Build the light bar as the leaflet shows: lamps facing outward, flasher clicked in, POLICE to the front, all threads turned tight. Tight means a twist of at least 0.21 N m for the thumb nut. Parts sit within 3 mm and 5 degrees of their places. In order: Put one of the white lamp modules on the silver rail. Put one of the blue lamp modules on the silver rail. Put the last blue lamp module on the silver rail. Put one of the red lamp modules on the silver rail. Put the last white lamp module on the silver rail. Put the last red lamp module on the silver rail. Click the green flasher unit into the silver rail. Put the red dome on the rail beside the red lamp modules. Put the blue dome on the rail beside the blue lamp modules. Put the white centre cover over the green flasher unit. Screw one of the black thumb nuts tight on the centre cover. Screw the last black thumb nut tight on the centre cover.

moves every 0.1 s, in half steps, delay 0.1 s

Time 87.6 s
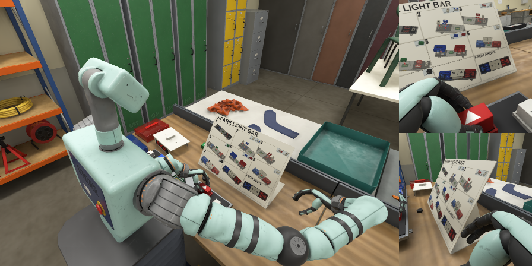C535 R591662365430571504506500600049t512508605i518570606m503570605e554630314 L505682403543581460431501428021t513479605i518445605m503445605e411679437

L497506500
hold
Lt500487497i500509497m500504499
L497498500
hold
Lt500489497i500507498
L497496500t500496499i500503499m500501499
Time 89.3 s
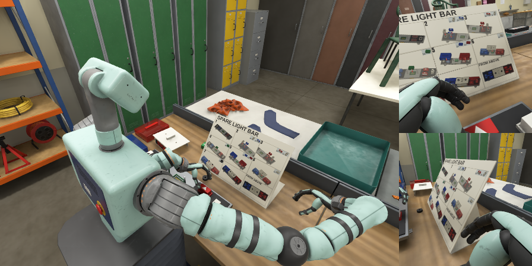C535 R591662365430571504506500600049t512508605i518570606m503570605e554630314 L503673410546580462435501424064t512499605i518422606m503422605e412679437

L465498591499476496500e450500525
L462504599497474497500e441498528
L463506601497472497500e444494525
L466508601500472497500e447490525
L469510601500472497500e451490524
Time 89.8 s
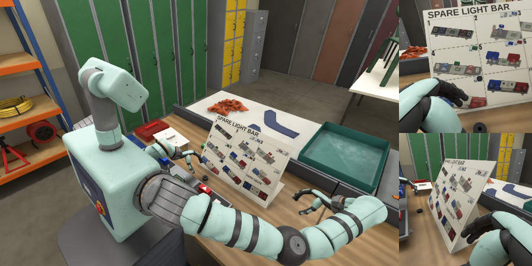C535 R591662365430571504506500600049t512508605i518570606m503570605e554630314 L495675435556578472454501411067t512501605i518421605m503421605e397677444

L474510601499474499500t500499500e460486524
L479512603500476500500e470484526
L493514603503484503500e485478536
L508516602503492506500e500472547
L523516603503504509500
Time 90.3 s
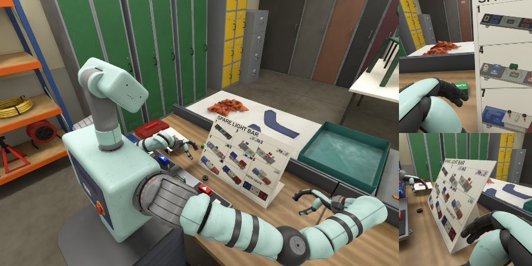C535 R591662365430571504506500600049t512508605i518570606m503570605e554630314 L493679466557580482470500405066t512500605i518421605m503421605e390672454

L530516601504516510500
L532514601505526509500
L534514597505530509500
L531510586505528509500
L528508573504526507500
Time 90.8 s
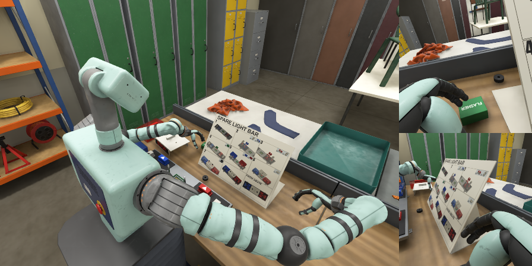C535 R591662365430571504506500600049t512508605i518570606m503570605e554630314 L502684492544585473448500415066t512500605i518421605m503421605e396657470

L520506553504520504500
L512502536504512502500
L505500517501506501500
L500498503
hold
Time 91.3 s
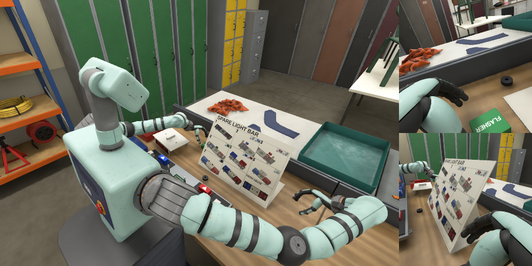C535 R591662365430571504506500600049t512508605i518570606m503570605e554630313 L505685499540587470441500419066t512500605i518421605m503421605e401652474

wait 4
L497498497
hold
hold
hold
L506510495t500496500i500505500m500505500
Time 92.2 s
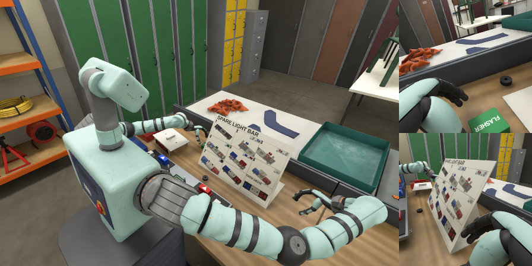C535 R591662365430571504506500600049t512508605i518570606m503570605e554630314 L505685498540587470441500419066t512500605i518421605m503421605e401652474

L513524488
L516530485m500505500
L513532488t500496500i500505500m500505500
L510526490m500505500
L503518494t500497500i500505500m500505500
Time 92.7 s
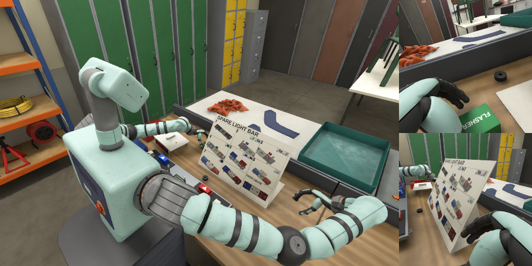C535 R591662365430571504506500600049t512508605i518570606m503570605e554630314 L509693496540587470441500419054t513495605i518428605m503428605e405656471

L500508497t500497500i500505500m500505500
Lt500497500i500505500m500505500
Lt500496500i500505500m500505500
Lt500496500i500505500m500505500
Lt500496500i500505500m500505500
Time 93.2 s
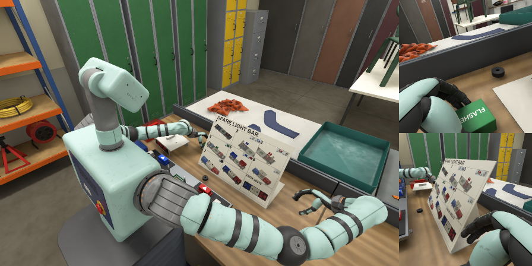C535 R591662365430571504506500600049t512508605i518570606m503570605e554630314 L510695495540587470441500419043t513491605i518435605m503435605e406656470

Lt500496500i500506500m500505500
Lt500499500i500506500m500505500
Lt500496499i500502499m500501499
Lt501489499i499505499m500502499
Lt501482497i499508498m500503499
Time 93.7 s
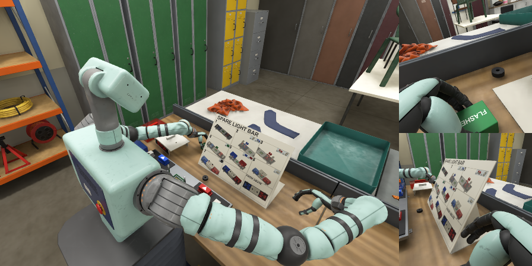C535 R591662365430571504506500600049t512508605i518570606m503570605e554630314 L510695495540587470441500419036t513488605i518439605m503439605e406656470

L496494498t501482497i499510498m500504499
L490480493500502500500t501482497i500512497m500507498
L481466482
L460466463501502499500
L441470446501504499500
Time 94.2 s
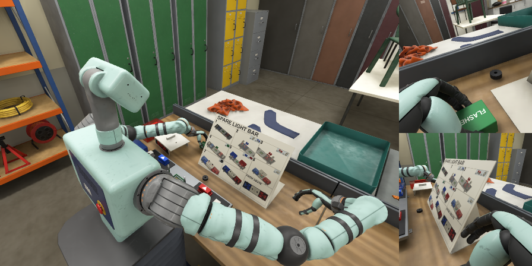C535 R591662365430571504506500600049t512508605i518570606m503570605e554630314 L505690491540587471440501420035t512487604i518440605m503439605e400656471

L433478434499506499500e431500497
L431484433497506500500
L438490440499506501500
L449494452
L463494464
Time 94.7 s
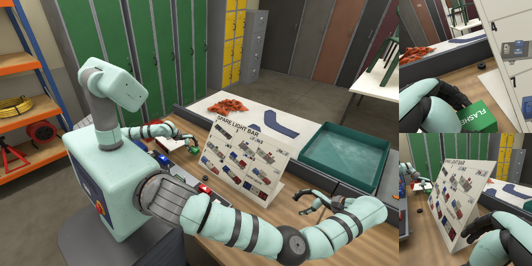C535 R590662365430571504506500600049t512508605i518570606m503570605e554630314 L488686474539587469437501422035t512487605i518440605m503439605e382657468

L474494475499504499500
L488496487
L494498497
L497498500499500501500
hold
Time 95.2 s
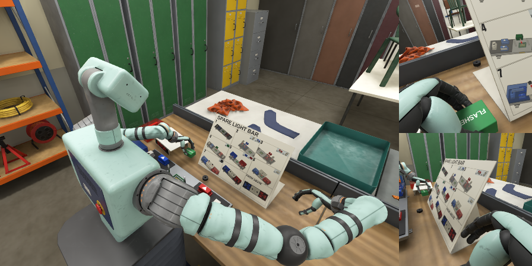C535 R591662365430571504506500600049t512508605i518570606m503570605e554630314 L486686472539586468436500423035t512487605i518440605m503439605e379657468

hold
L497496500
R496484498e500488500 L497484500e502494496
R496466498e497470503 L497466500501500499500e503480492
R496452498e498456507 L497452497e503466492
R496448498e497454508 L497448497e504460493
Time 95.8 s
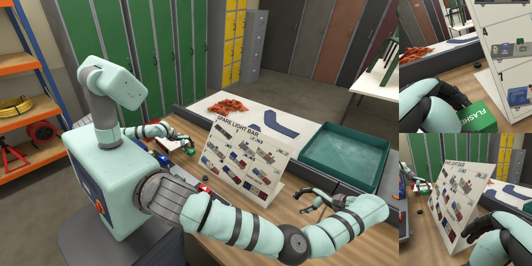C535 R591657365430571504506500600049t512508605i518570606m503570605e554624314 L486681472539586468436501423035t512487605i518440605m503439605e379653467

R497452500e498456510 L497454500e504462493
R497460500e498460513 L499462501e503466492
R499472501e497466514 L499474501e502468487
Re497478514 Le502480487
hold
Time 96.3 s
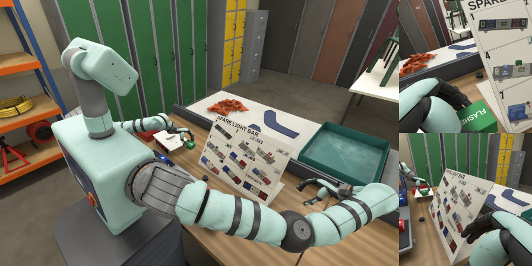C535 R591646365430571504506500600049t512508605i518570606m503570605e553614317 L486671472539586468436501423035t512487605i518440605m503439605e379644464

hold
hold
L497494500500500500500
B500499500
B496492500
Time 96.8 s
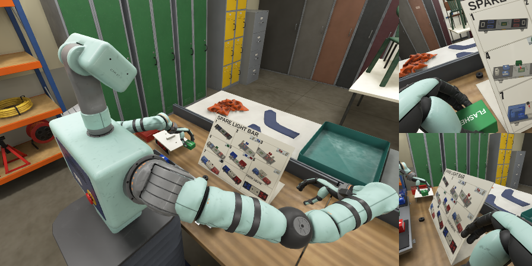C535 R591647365430571504506500600049t512508605i518570606m503570605e554615317 L486672472539587468436500423035t512487605i518440605m503439605e379644464

R496496498 B490478500
L500494492 B483465500
B479457499
B479456499
B482462500
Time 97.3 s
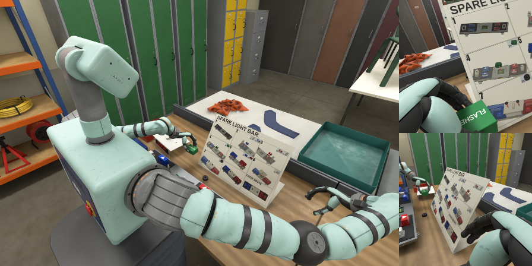C535 R597647348430571504506500600049t512508605i518570606m503570605e561615297 L492671455539586468436501424035t512487605i518440605m503439605e387645445

B487473500
B494487500
hold
L493502513
hold
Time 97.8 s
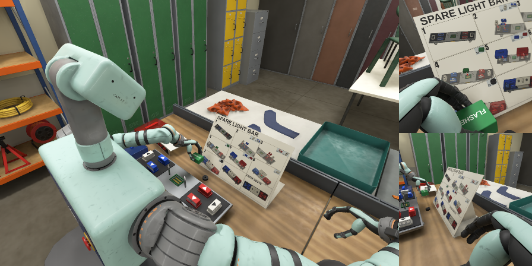C535 R601647339430571504506500600049t512508605i518570606m503570605e564615290 L496672446539586468436500423035t512487605i518440605m503439605e389644438

hold
hold
hold
hold
hold
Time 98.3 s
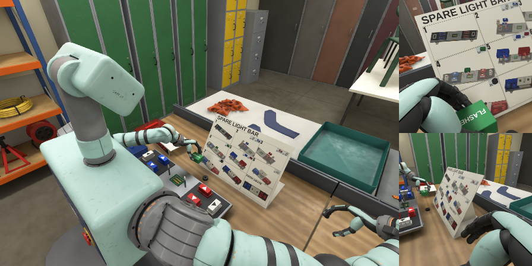C535 R601647338430571504506500600049t512508605i518570606m503570605e564615290 L496671444538587468436501423035t512487605i518440605m503439605e390644437

hold
L482500487
L467502468500502500500
L452506452500504500500
L439510442500504500500
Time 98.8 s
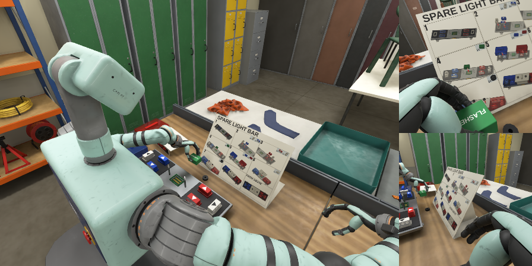C535 R601647339430571504506500600049t512508605i518570606m503570605e564615290 L491672441538587468435500424035t512487605i518440605m503439605e383645434

L431512439500504500500
L431514439500506500500
L441516446
L453518456497504500500
L468518472
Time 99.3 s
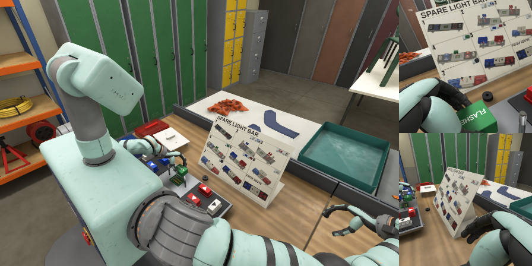C535 R601647338430571504506500600049t512508605i518570606m503570605e564615290 L474677424537586466432500427035t512487605i518440605m503439605e367646424

L482518484
L492510494
L496502498
L497498500
hold
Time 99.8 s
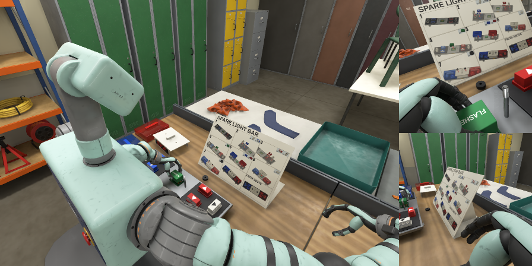C535 R601647338430571504506500600049t512508605i518570606m503570605e564615290 L471680422537586465432500427035t512487605i518440605m503439605e364646422

hold
L500500500500502503500
L504504502
L503506500
L500506500
L497506500
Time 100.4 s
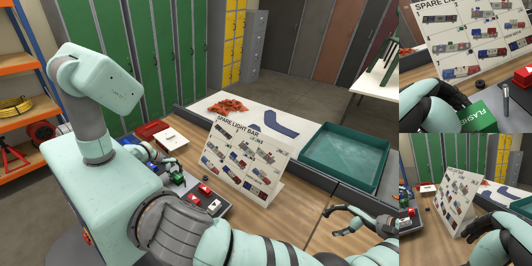C535 R601647338430571504506500600049t512508605i518570606m503570605e564615290 L472682422535587465431499428035t512487605i518440605m503439605e366646422

L497504500
L497504500
L497506500
L499506499
L499504499
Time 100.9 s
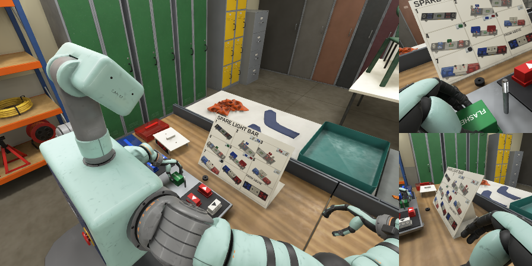C535 R601647338430571504506500600049t512508605i518570606m503570605e564615290 L472684422535587465431499428035t512487605i518440605m503439605e366647421

L497502500
L497500500
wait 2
L497502500t502474493i499517495m501509497
L497506500t503470491i499520494m501511497
L497508500t503469491
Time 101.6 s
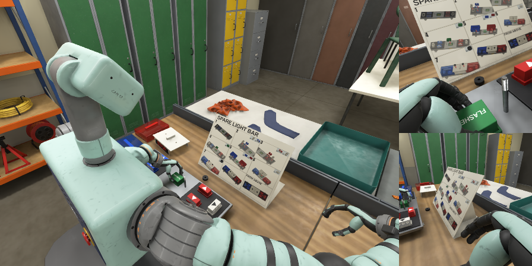C535 R601647338430571504506500600049t512508605i518570606m503570605e564615290 L472685422536587465431499428034t513487604i518440605m504440605e366647421

L497512500i499520494m500511497
L497516500
L499520499
L499522499
L497526500
